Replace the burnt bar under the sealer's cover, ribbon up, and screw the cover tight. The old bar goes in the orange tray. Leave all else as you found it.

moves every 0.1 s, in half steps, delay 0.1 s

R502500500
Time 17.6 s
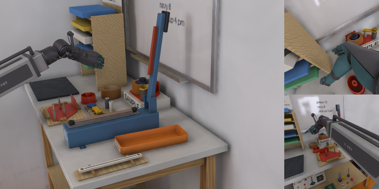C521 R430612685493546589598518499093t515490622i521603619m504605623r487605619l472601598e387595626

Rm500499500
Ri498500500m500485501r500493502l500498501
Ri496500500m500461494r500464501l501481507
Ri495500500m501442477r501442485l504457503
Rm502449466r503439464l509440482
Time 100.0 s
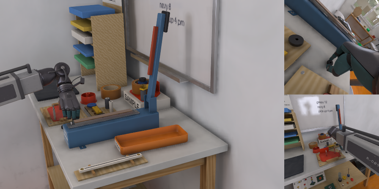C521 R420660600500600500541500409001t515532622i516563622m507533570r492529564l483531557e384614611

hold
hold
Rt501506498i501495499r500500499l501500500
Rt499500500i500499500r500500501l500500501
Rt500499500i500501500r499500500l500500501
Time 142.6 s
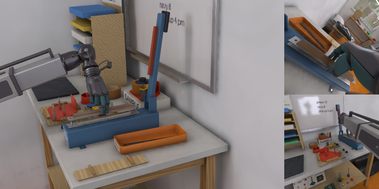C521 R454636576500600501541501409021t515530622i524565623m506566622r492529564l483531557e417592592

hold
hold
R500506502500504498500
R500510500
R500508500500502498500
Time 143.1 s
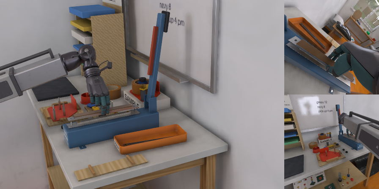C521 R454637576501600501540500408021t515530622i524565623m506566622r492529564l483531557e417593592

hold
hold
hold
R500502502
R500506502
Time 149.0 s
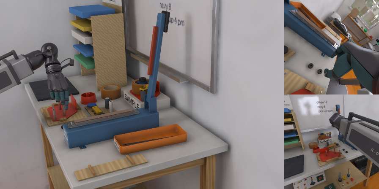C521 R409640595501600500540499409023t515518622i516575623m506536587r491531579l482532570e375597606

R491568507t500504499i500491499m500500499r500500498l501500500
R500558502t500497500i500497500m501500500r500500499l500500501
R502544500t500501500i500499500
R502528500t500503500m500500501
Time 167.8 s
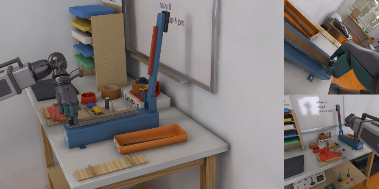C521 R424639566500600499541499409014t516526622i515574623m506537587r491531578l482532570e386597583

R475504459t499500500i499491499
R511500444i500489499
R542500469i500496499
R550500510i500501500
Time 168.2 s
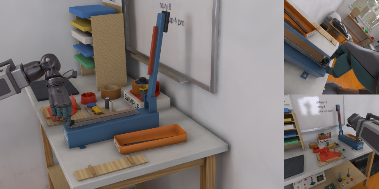C521 R422640558500600500541500409012t514525622i515567622m506537587r491531578l482532570e386597576

R524500547
R489502560t508508500
R460502533t503504500
R451502496t501501500
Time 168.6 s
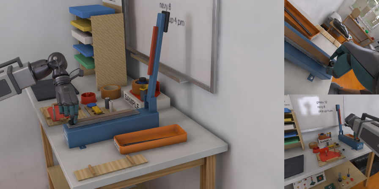C521 R424639566500600500541499409015t515526622i515575623m506537587r491531578l482532570e386597583

R475502461i500490500
R511500444i500488500
R542500467i500496500
R550500510i499500500
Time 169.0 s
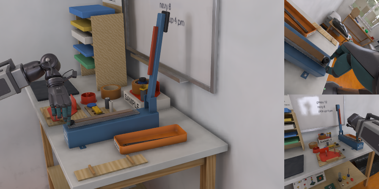C521 R422640558500600500541500409012t515525622i515568623m506537587r491531578l482532570e386597576

R524500547i500502500
R491502560t507508499
R460502533t502504499
R451502496t500501500
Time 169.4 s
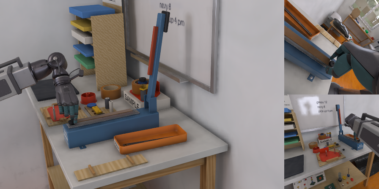C521 R424639566500600499541499409014t515526622i515574623m506537587r491531578l482532570e386597583

R475502459i500491499
R511500444t500499500i500488499
R542500469i500496500
R550500512i500501500
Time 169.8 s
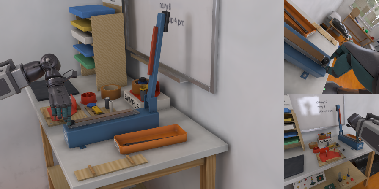C521 R423640558500600500541500409015t511522622i515567623m506537587r491531578l482532570e386597576

R524500547t504504500
R489502558t508508499
R459502531t503504500
R451502496t500501500
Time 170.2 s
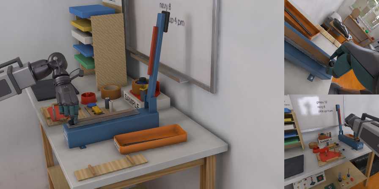C521 R424640566500600500541499409015t516526622i515574623m506537587r491531578l482532570e386597583

R475502461i499491499
R511500446i500489499
R543500471i500496500
R550500510i500501500
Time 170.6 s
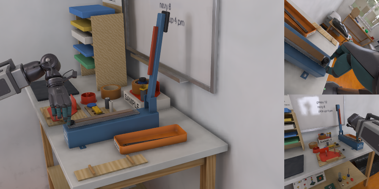C521 R423640558500600500541500409014t511523622i515567623m506537587r491531578l482532570e386597576

R524500545
R489502558t508508499
R460502533t503504499
R449502498t500501500
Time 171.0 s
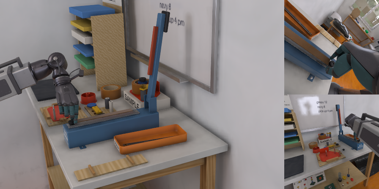C521 R423640566501600499541499409015t516526622i516577623m506537587r491531578l482532570e386597583

R467502476i499491499
R496500470i500488499
R509500479i500496500
Ri500501500
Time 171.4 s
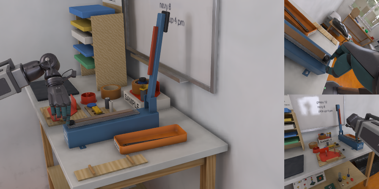C521 R420640561500600500541500409011t515526622i515567623m506537587r491531578l482532570e383597578

hold
hold
R508500485
R517500474
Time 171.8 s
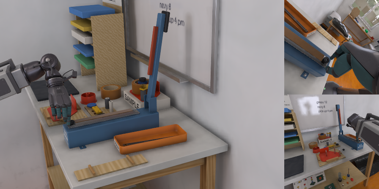C521 R421640559500600500541500409012t515526622i515569623m506537587r491531578l482532570e383597577

R535500492
R545500521
R524500547t505502500
R493502561t513506500
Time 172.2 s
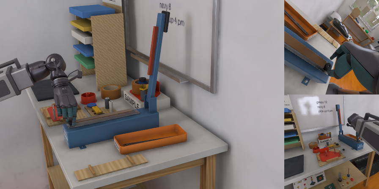C521 R426640562500600500541500409015t511523623i515569623m506537587r491531578l482532570e389597580

R462502533500502500500t505504499
R451502496t501501500
R475502461t499500500i500491500
R511500446i500489499
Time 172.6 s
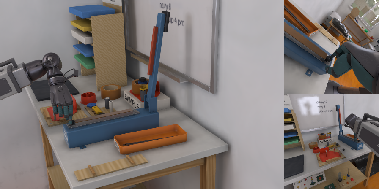C521 R420640562500600500541500409013t516526622i515571623m506537587r491531578l482532570e383598579

R542500469i500496500
R549500508i500501500
R524500545
R491502562t510507499
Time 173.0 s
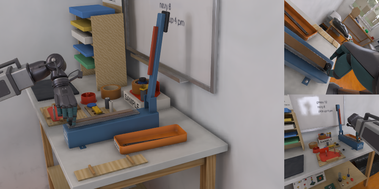C521 R426640562500600500541500409015t512523623i515569623m506537587r491531578l482532570e389597580

R462500533
R449500498t501501500
R467502476t499500500i499491499
R499502472500498500500i500488499
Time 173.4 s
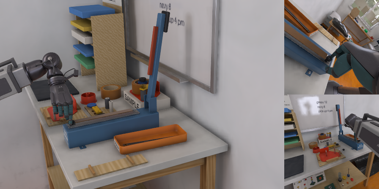C521 R419640563500600500541500409012t515526622i515570623m506537587r491531578l482532570e382598580

R524502485500484500500i500495499
R531502502500472502500i500501500
R521502509500468500500
R509502505500472500500
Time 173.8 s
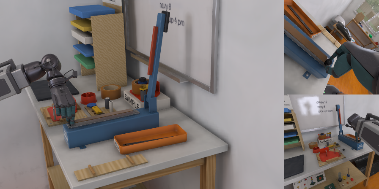C521 R424640562500600500555500417011t515526622i515568623m506537587r491531578l482532570e383598577

R500500500500482500500
hold
hold
hold
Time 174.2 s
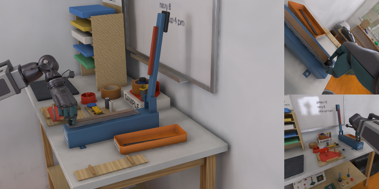C521 R424640562500600500562500421011t515526622i515569623m506537587r491531578l482532570e381598576

Rt500503500
Rt500504500i500498500
Rt500504500
Rt500504500
Rt500504500i500498500
R502500502t500499500i500498500
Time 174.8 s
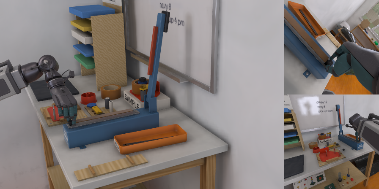C521 R424640562500600500562500421006t515531622i515567623m506537587r491531578l482532570e381598576

Ri500497500
Ri501496500
Rt500501500i500499500
Rt501516495i502485497m500499498r500499498l501500499
Rt503526490i504475492m500498496r500499496l501499496
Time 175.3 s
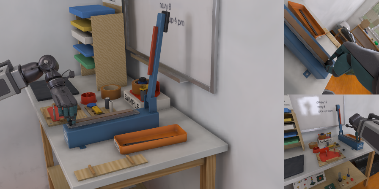C521 R424640562500600500562500421003t515532622i516563622m506536586r491531578l482532569e382598576

Rt502520492i503480494m500498496l502499496
Rt503521492i504478493m500498496r500499496l502499496
Rt503522492m500498496r500499496l501499496
Rt503522491i504477492m500498496r500499496l501499496
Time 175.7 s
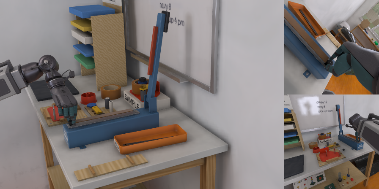C521 R424640562500600500562500421001t515532622i518563623m506534581r492530573l483531564e382598576

Rt503523490i503476492m501499496r500499496l501499496
Rt503527487i503471489m501499496r500499496l501500496
R502500504500508498500t504533483i501466485m500499496r500499496
R505502507500520500500t505537480i500463482m500499496r500499496
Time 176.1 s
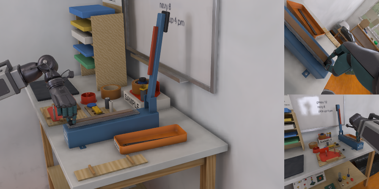C521 R424640562500600500560500420000t514533621i518563623m507532576r492529569l484530559e382598576

R502502502500530500500t507534481m500499496r500499496l500500498
R500500500500532500500t508526488i504470488m500499496r500500496l500500498
R498500500500534500500t508524489i503473490m500500496r500500496
R496502500500534502500t509528487i504469488l500501499
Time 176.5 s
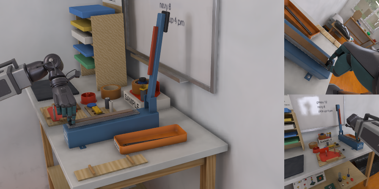C521 R424640562501600500540500408000t511533621i518562622m507531572r492528566l483530557e387598580

R496500500500530502500t509532484i504465485m500501498
R498500502500520502500t510535480i504462481r500501498
R496502502500514500500t511539477i505459478l500500501
R496500502500512500500i506458477
